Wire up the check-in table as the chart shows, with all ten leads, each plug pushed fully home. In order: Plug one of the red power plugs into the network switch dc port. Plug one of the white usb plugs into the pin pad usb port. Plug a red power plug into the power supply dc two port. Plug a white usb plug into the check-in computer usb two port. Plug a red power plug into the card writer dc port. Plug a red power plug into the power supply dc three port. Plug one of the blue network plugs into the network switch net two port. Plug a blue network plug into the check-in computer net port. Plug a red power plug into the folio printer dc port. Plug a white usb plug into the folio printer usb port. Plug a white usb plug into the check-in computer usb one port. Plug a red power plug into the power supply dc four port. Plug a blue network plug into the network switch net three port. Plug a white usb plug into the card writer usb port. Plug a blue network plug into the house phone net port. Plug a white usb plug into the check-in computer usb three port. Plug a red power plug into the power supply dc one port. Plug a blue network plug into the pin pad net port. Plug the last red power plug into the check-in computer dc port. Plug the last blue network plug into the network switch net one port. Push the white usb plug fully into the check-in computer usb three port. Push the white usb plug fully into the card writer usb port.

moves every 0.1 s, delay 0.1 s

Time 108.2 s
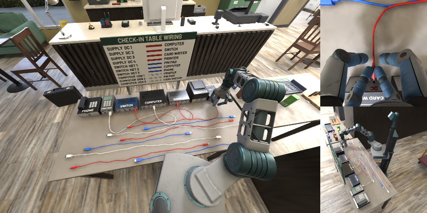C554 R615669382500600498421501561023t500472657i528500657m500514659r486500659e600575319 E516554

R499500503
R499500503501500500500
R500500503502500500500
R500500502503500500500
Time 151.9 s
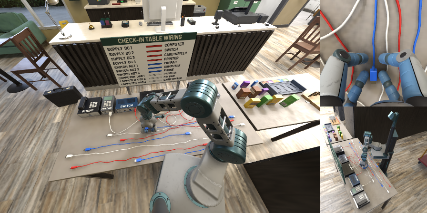C554 R484676330498600500440499420038t500472657i528500657m500528657r472500657e534566303 E516554

hold
Rm500494501r506500501
hold
Rm500494501r506500501
Rm500493499r507500499
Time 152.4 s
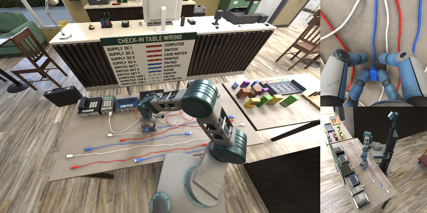C554 R484676330498600500440499420033t500472657i528500657m500523659r477500659e534566303 E516554

Rm500492498r508500498
Rm500491498r509500498
Rm500490497r509500498
Rm500489496r510500497
Rm500487495r512500495
Rm500487494r513500494
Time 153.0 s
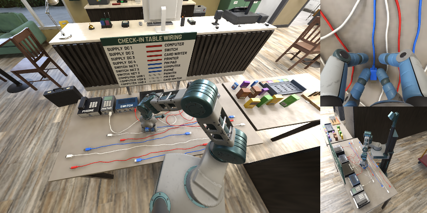C554 R484676330498600500440499420030t500472657i528500657m500521659r479500659e535565303 E516554

hold
hold
R500496500
R500491500
R497486501500501500500
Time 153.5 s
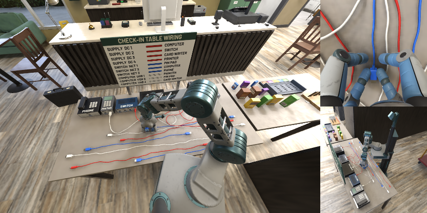C554 R484675330499600500440499420030t500472657i528500657m500521659r479500659e535565303 E516554

R493484502500503500500
R485487504500512500500
R478491506500522500500
R472494506500527500500
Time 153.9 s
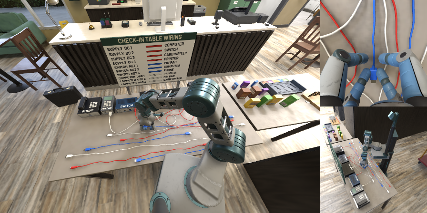C554 R480669331498600500431499428030t500472657i528500657m500521659r479500659e533564303 E516554

R471497506500528500500
R471498506500528500500
R470499507500528500500e478513507
R469499507500529501500e480514506
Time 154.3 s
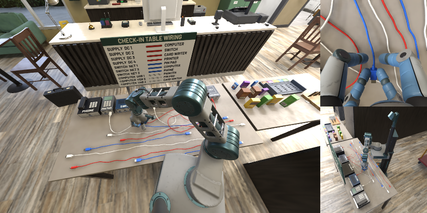C554 R468668334499600500408499462030t500472657i528500657m500521659r479500659e524568306 E516554

R470500507500529501500
R470500507500529500500
R469500508501528500500
R469501509501528500500
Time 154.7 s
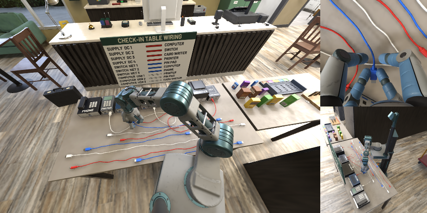C554 R454667337499600501400499504030t500472657i528500657m500521659r479500659e513573309 E516554

R470501510500529501500
R471502513500529501500
R474503516500527501500
R481504519501520500500
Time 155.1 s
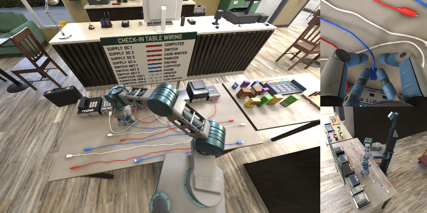C554 R442668342500600501410499545030t500472657i528500657m500521659r479500659e502579313 E516554

R488506521501512500500
R494506518
R497505514
R499502507500500501500
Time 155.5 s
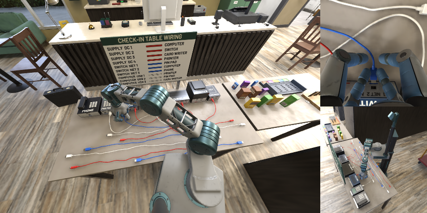C554 R437670350500600501419499558030t500472657i528500657m500521659r479500659e498584316 E516554

R500500503
hold
hold
hold
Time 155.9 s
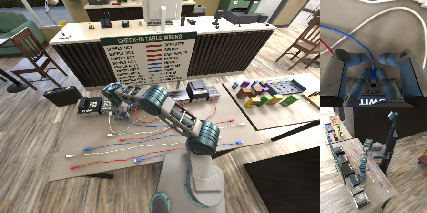C554 R437671351499600501419499558030t500472657i528500657m500521659r479500659e498584317 E516554

R499500503
R499501507501501500500
R499501507
R499500505
R499499503501500500500
